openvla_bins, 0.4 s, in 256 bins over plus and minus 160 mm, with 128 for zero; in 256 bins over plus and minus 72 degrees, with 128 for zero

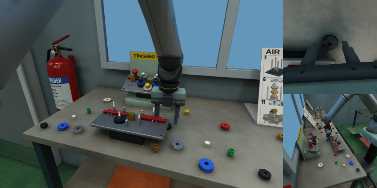R 92 95 572, 1 92 39, 98 7 -19, 54. Base. Camera 345, -1 -92 -39

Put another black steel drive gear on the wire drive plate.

128 140 133 128 128 128 126 128 128 128
